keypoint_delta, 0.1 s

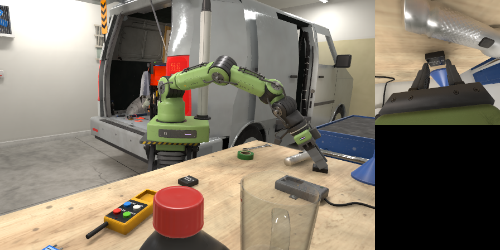R 461 287 801, 55 79 -28, 46 0 89, 41. Camera 1219, 0 21 98, 100 -2 0

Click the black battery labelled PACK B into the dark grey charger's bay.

R498482497503500508495500491
